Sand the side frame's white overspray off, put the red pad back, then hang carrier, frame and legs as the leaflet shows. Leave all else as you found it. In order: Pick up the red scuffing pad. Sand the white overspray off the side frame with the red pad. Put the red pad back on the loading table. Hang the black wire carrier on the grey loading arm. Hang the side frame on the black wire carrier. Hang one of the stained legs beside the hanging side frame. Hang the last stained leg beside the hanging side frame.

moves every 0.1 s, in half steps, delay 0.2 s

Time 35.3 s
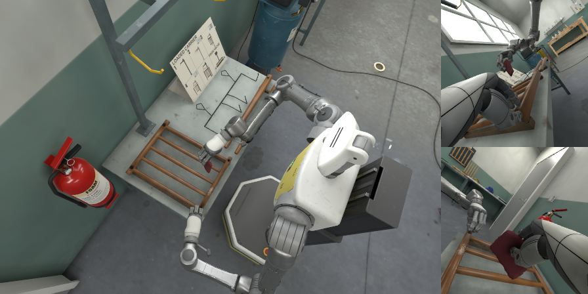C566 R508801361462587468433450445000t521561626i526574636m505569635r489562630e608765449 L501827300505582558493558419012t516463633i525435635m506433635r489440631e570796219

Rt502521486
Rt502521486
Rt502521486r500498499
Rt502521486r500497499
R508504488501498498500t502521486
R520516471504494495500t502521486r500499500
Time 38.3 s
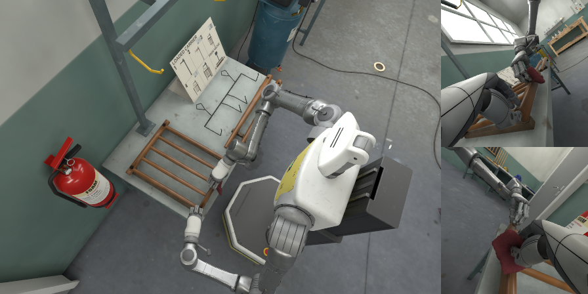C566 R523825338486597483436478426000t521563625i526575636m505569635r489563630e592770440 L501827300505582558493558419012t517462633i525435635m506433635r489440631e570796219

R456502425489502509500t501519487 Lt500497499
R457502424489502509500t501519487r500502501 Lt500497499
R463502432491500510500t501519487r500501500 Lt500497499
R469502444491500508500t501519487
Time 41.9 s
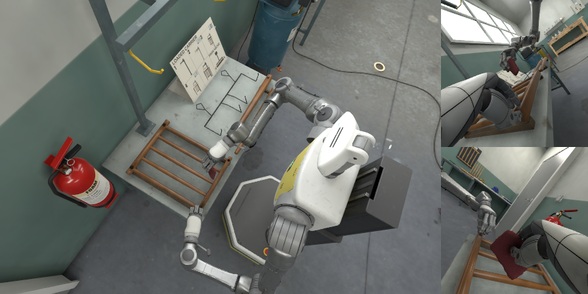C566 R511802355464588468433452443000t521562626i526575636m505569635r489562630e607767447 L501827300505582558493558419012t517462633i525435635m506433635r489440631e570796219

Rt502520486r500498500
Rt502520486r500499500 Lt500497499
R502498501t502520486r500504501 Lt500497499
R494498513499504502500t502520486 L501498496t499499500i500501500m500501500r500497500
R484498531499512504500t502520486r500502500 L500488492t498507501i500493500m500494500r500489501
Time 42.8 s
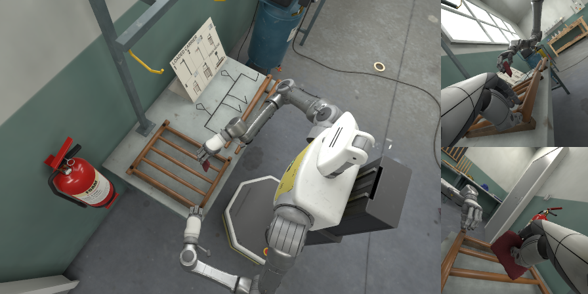C566 R504801365456585472429448453000t521562626i526575636m505569635r489564630e613772446 L501823298505582557493557418032t515473634i525425635m507425635r489426632e570794216

R452498586497536510500t502520486e526550458 L494458492503488505500
R453502588497536510500t502520486r500501501 L492466504503482505500
R452504588498538508500t502520486r500498500 L490470512503478505500
R452506588498538506500t502520486r500498500 L491474514504478508500
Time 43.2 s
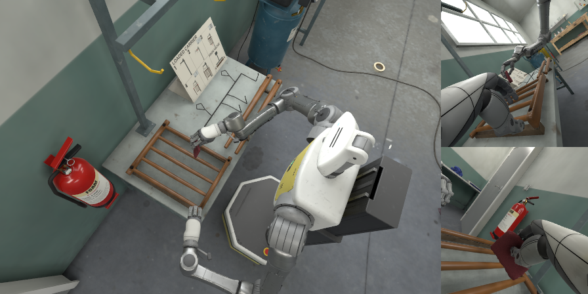C566 R495800382446582481423443471000t521562626i526575636m505569635r489563630e618779440 L499815296501582558496558418045t514480634i525418635m507419635r489418631e571792213

R450508587499538504500t502520486r500502501 L489476515504476508500e533512523
R450512587499538504500t502520486r500505501 L488476517504476508500e530514526
R449514589499538502500t502520486 L488476519504478508500e524512524
R450518587500538500500t502520486r500500499 L486476519504478508500e520512523
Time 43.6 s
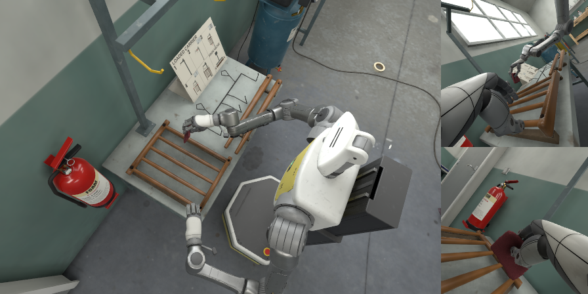C566 R482802404440580496420440497000t521562626i526575636m505569635r489563631e616790427 L496809299486580558509560420046t513480634i525418635m507419635r489418631e579795217

R448520584501538498500t501520486r500495498 L483476520505476506500e518512524
R446524584499538496500t501520486 L481476519503476505500e515512526
R446524586500538494500t501520486 L479474521503476505500e511510526
R448526584500538494500t501520486r500499500 L479474521503476505500e506512527
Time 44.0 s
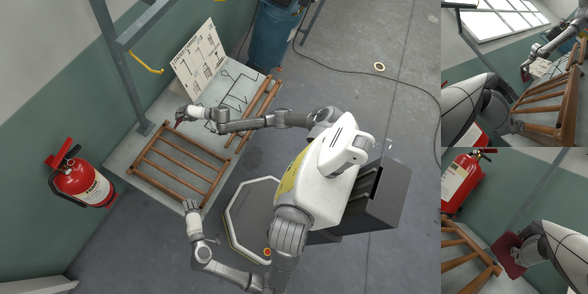C566 R471806424442581512422441519000t521562626i526575636m505569635r489563629e605794416 L491804303472578556520562424046t514480634i525418635m507419635r489418631e583797222

R448528584500536494500t501520486r500501501e415484463 L476474522503478505500
R447528582500536494500t501520486e413464491 L473472521503478503500
R450536572500532494500t501520486r500502501e418452508 L468468521504476501500
R456548560499522496500t501520486r500503501e423456499 L464464520502476501500
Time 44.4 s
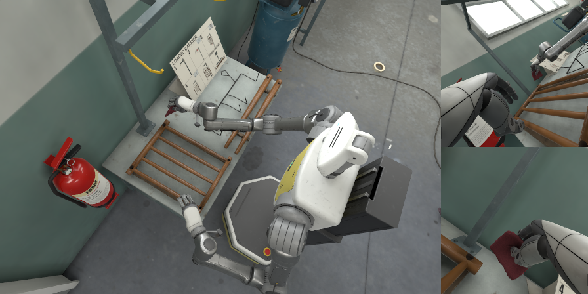C566 R460813443451584525427445540000t521562626i526575636m505569635r489562630e587790410 L485798308461576552531564429046t513480634i525418635m507419635r489418631e583800228

R472554537497512495500t501520486e439468487 L461460517503476499500
R488554513496504492500t501520486r500501500 L458458512502478494500
R503546497493502489500t501520486r500498499 L457454510501480490500e444516543
R516536490488500484500t501520486 L456450505502480488500e433512540
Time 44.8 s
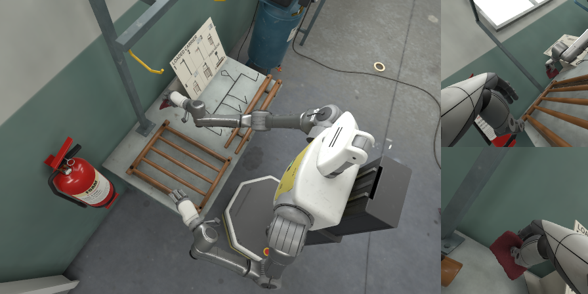C566 R453825455459586530431450552000t521562626i526575636m505569635r489565631e575783409 L476791312453576545544565437046t513480634i525418635m507418635r489418631e577804238

R518526489486500483500t501520486r500497499 L458452499501482490500e433508540
R514518490488500484500t501520486r500499500 L465456497499486489500e434506536
R511510493490500484500t501520486 L473464498499490489500e443502528
R508508494490500486500t501520486r500502501 L480474498499492491500e454500519
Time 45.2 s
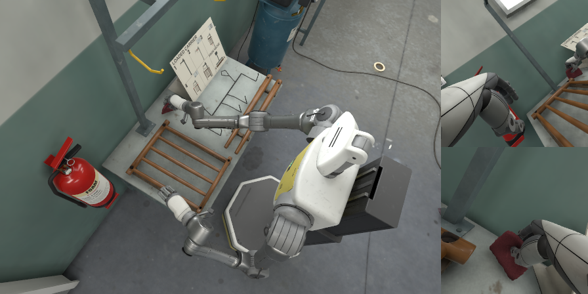C566 R455833453469592522426462555000t521562626i526575636m505569635r489562630e574783408 L467781312454579540557561445046t513480634i525418635m507418635r489418631e563806246

R508508494490500486500t501520487r500503501 L490484499
R508510494492500487500t501520487 L498492499500498500500
R509508497492500487500t501519487r500501500
R508508496491500489500t501520487r500498499
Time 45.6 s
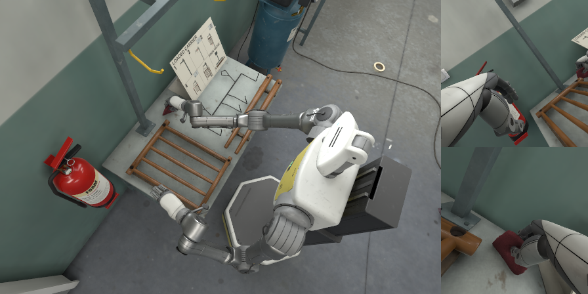C566 R457835451479597515423474558000t521563626i526575636m505569635r489564631e572781409 L463777312456582537563557447046t513480634i525418635m507418635r489418631e557806248

R507506498493500489500t501520487r500497499
R505506497493500489500t501519487r500497499
R504504499t501520486r500499500
Rt501520486r500502501
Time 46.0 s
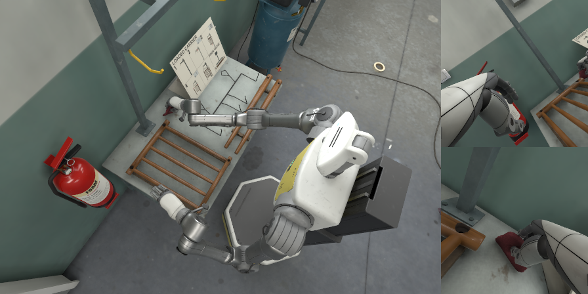C566 R459837450487599510421484559000t521563626i526575636m505569635r489563630e570779409 L463777312456582537563558448046t513480634i525418635m507418635r489418631e557806248

Rt501519487r500503501
Rt501519487
Rt501519487
R504502501t500512491i497477492m501492496r500503500
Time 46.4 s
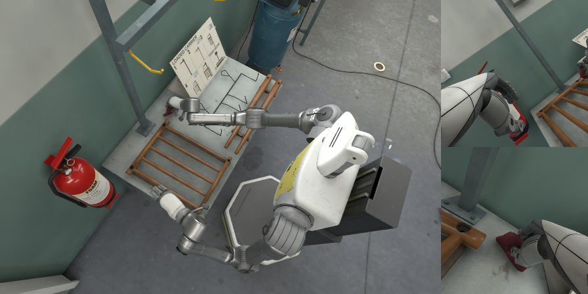C566 R459837449488599508420486559000t521563626i526575636m505569635r489565631e570779409 L463777312456582537563558448046t513480634i525418635m507418635r489418631e557806248

R504502499t495487504i498492498m501504500r500512501
R506502500t492459508i499509500m501516501r500516501
R507504498t492454508i500514500m500518501r500519500
R509504499t492454504i500517500m500515500r500514500
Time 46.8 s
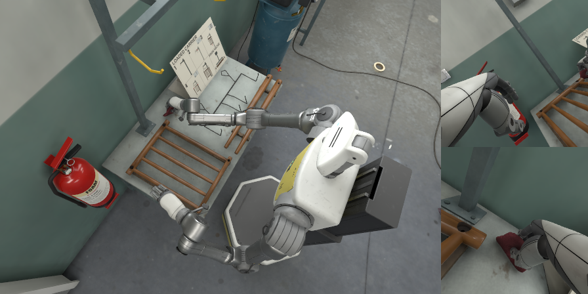C566 R459837449488599508420486559000t520556627i525574635m506572635r489573631e570779409 L463777312456582537563558448046t513480634i525418635m507418635r489418631e557806248

R507502498t496475500i500508500m500506500
R507500498t499491499i500502500 L502498501
R508500496
R508500496t500500501i500499500
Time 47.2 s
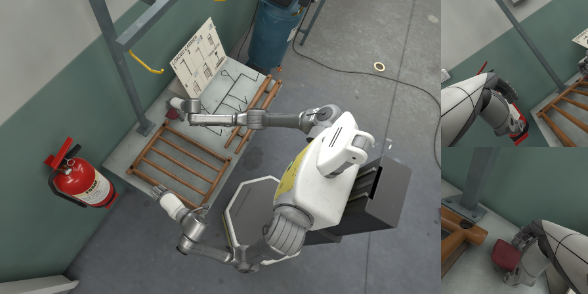C566 R460838448489599508420486559064t512509634i525590635m506589635r489589632e571780409 L463777312456582537563558448046t513480634i525418635m507418635r489418631e557806248

R507500498500500500500t500500501
R507500498
R508502496t500499500
R508500496
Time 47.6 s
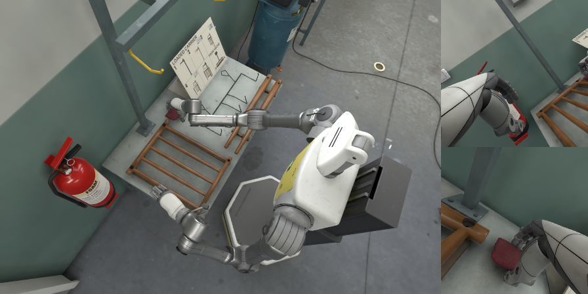C566 R461838448489599508420487559061t512512634i525589635m507589636r489590632e572781409 L463777312456582537563558448046t513480634i525418635m507418635r489418631e557806248

R508500496
R508500496
R508500496
R508488496
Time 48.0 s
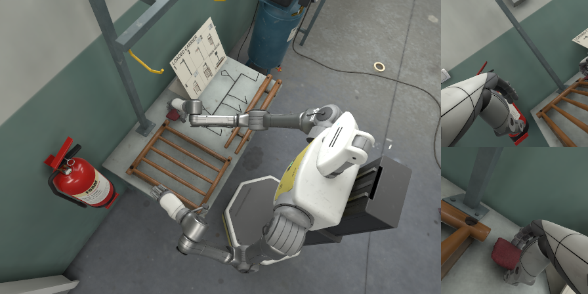C566 R463838447489599508420487559060t512513634i525589635m507589636r489590632e574782409 L463777312456582537563558448046t513480634i525418635m507418635r489418631e557806248

R508468496
R508446494501502503500t500501500
R514428490505504506500
R520424483510508509500
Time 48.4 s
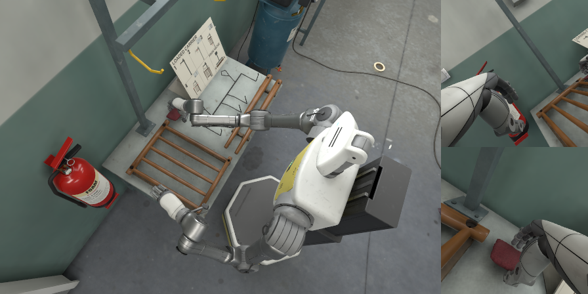C566 R464832446489599508421486559061t512511634i525589635m507589636r489590632e577784410 L463777312456582537563558448046t513480634i525418635m507418635r489418631e557806248

R530430478514514515500e536524499
R533438475517518520500e541520509
R531444476517516520500e537518503
R526454479514512517500e524516491
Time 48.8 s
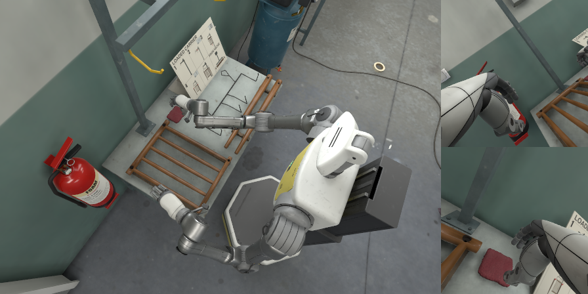C566 R469816442479596519429472564060t512512634i525589635m507589636r489590632e585788411 L463777312456582537563558448046t513480634i525418635m507418635r489418631e557806248

R518466483511510512500e512514487
R510480488508506507500
R506492495
hold
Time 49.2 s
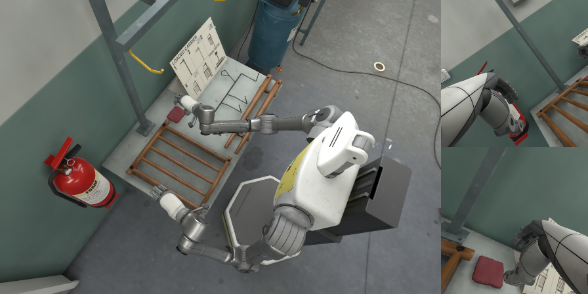C566 R473809439472592529437460566060t512513634i525589635m507589636r489590632e589792409 L463777312456582537563558448046t513480634i525418635m507418635r489418631e557806248

hold
hold
B497503500
B489510500
L503498497500500500500 B478520499
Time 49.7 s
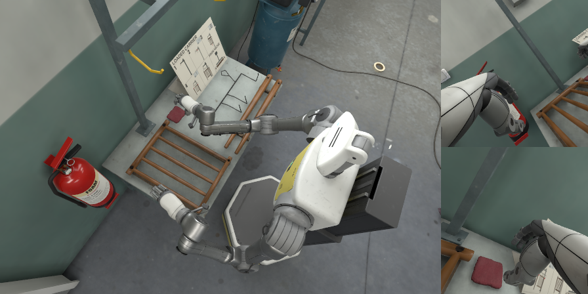C566 R473809439472591529437460566060t512513634i525589635m507589636r489590632e589792409 L463777312456582537563558448046t513480634i525418635m507418635r489418631e557806248

B468530499
B461536499
B458539499
B458540498
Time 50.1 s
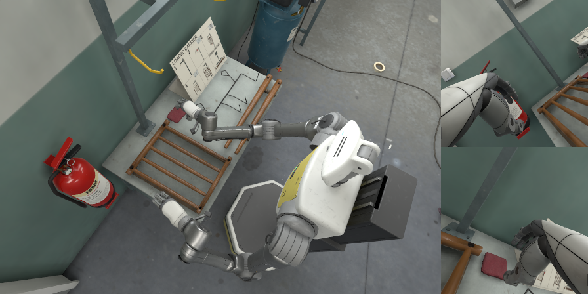C566 R477809428472592529437460567060t512513634i525589635m507589636r489590632e593792398 L466777301456582537563557447046t513480634i525418635m507418635r489418631e560806237

B461538498
B467531499
B475523500
B485514500
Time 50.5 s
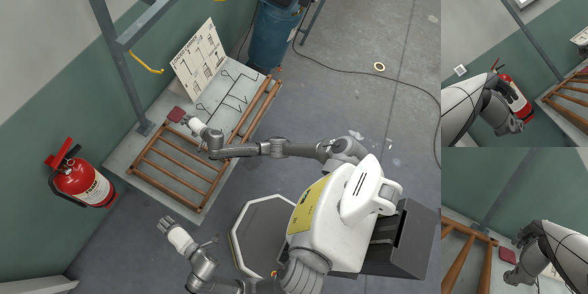C566 R485808402472591530437459567060t512513634i525589635m507589636r489590632e602792370 L474777275456582538563557447046t513480634i525418635m507418635r489418631e568806210

hold
hold
hold
hold
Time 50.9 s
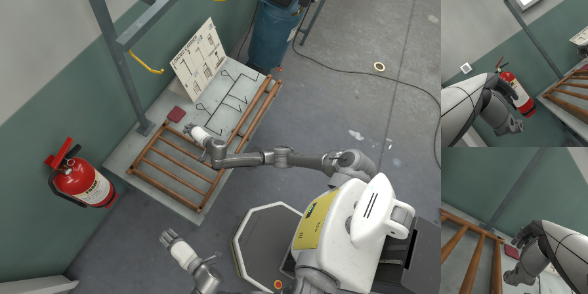C566 R487809395472591530437460567060t512513634i525589635m507589636r489590632e603792365 L476777268456582537563557447046t513480634i525418635m507418635r489418631e569806205

hold
hold
hold
hold
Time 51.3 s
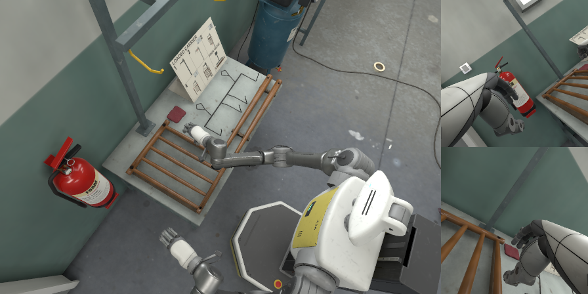C566 R487809395472591530437460567060t512513634i525589635m507589636r489590632e603792365 L476777268456582537563557447046t513480634i525418635m507418635r489418631e570806205

R502496501 L502500501
Re497504501 L503504499e497506501
Re495510503 L503510499e497512501
Re495514503 L502514501e497518501
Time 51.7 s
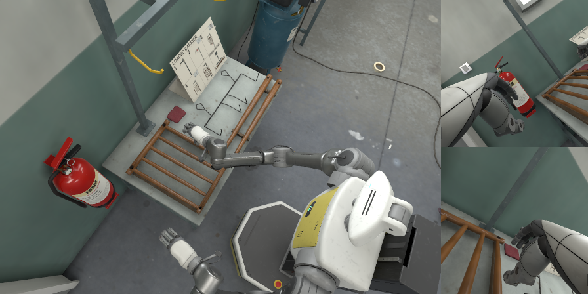C566 R487808395472591530437460567060t512513634i525589635m507589636r489590632e603792365 L476778269456582537563557447046t513480634i525418635m507418635r489418631e570806205

Re492516504 L502518501e497520501
Re492520506 L502522501e497526501
Re490524505 L502528501e497530501
Re490526505 L502530501e497534501
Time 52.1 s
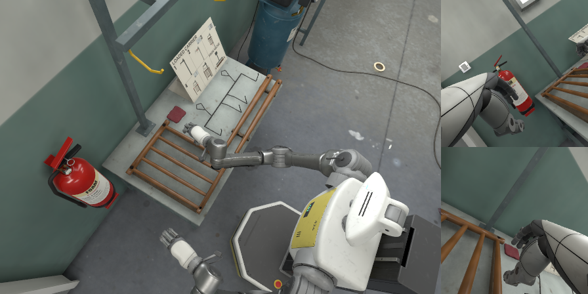C566 R487809395472592529437460567060t512513634i525589635m507589636r489590632e602796366 L476782269456582537563557447046t513480634i525418635m507418635r489418631e570811205

Re487528507 L503534499e497536501
R502496501e487530508 L503536499e497540501
Re485530508 L502538501e497542501
Re485530508 L502540501e497542501
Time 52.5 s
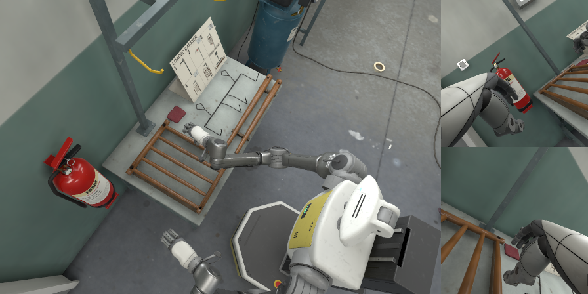C566 R487809395472591529437460567060t512513634i525589635m507589636r489590632e600802367 L476790268456582537563557447046t513480634i525418635m507418635r489418631e570819205

Re483530507 L502542501e499542502
Re484530505 L502542501e499542502
Re484528505 L502540501e499540502
Re483526507 L503540499e500540500
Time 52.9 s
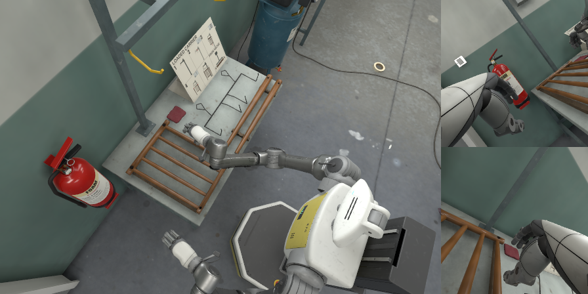C566 R487808396472591530437460567060t512513634i525589635m507589636r489590632e597809368 L476800269456582537563557447046t513480634i525418635m507418635r489418631e570828205

Re483526507 L503538499e497540501
Re483526507 L500536500e496540501
Re484526505 L500534500e493540502
R501500498e484524505 L502530501e496536501
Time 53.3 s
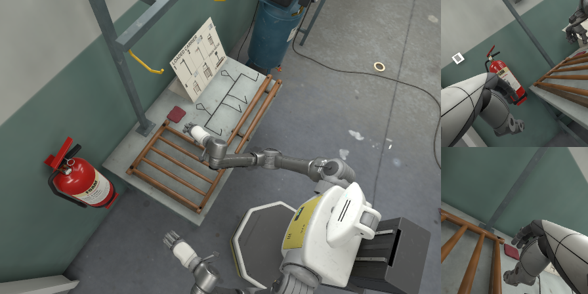C566 R487808396472591530437460567060t512513634i525589635m507589636r489590632e595813370 L476807269456582537563557447046t513480634i525418635m507418635r489418631e570835205

Re486518504 L502526501e496530501
Re488514505 L502522501e497524501
Re492512504 L503518499e499520502
L503512499e499514502
